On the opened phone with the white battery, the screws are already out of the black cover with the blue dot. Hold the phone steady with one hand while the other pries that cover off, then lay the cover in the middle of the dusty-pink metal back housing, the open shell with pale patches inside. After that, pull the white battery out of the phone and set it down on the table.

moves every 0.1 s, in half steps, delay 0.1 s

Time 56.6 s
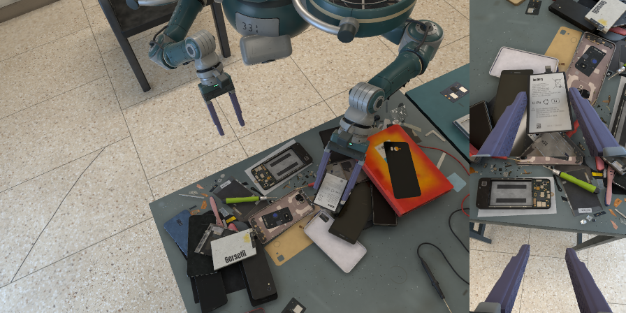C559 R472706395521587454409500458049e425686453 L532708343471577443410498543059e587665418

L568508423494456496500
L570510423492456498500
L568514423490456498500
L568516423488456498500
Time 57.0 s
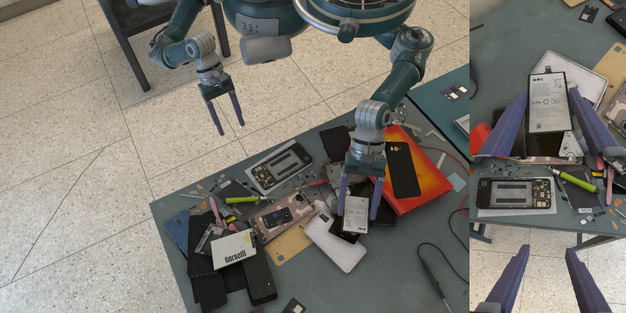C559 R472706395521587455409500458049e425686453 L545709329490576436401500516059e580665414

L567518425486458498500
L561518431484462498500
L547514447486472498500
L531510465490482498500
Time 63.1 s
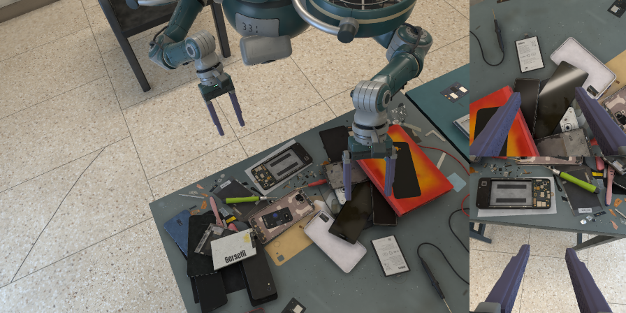C559 R472706395521587455409500458049e425686453 L549699340503587451400501496080e579662413

L500500500500500500500
hold
hold
hold
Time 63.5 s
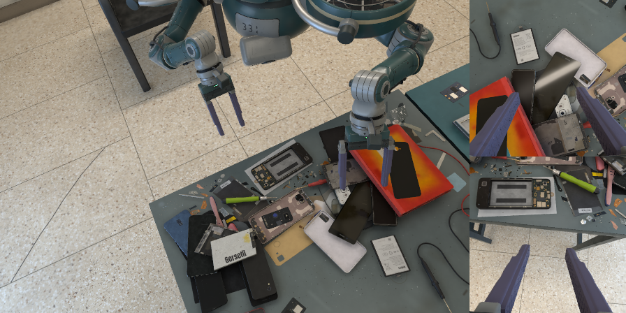C559 R472706395521587455409500458049e425686453 L548697343502589454400501498080e579661413

hold
hold
hold
hold
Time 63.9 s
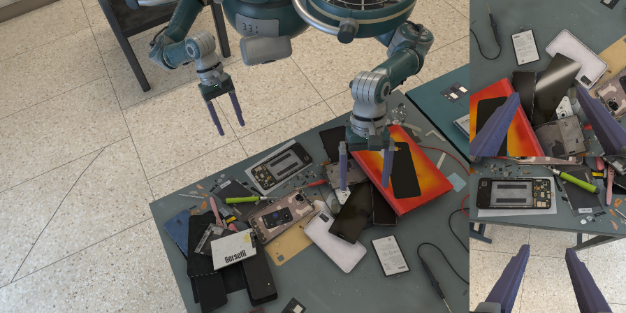C559 R472706395521587455409500458049e425686453 L548697343502588453400501498080e579661413

hold
hold
hold
hold
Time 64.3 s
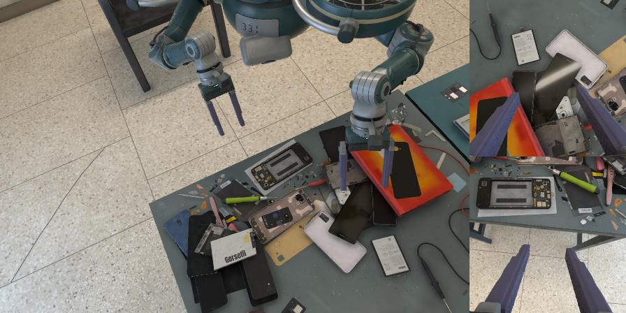C559 R472706395521587455409500458049e425686453 L548697343502588453400501498080e579661413

done
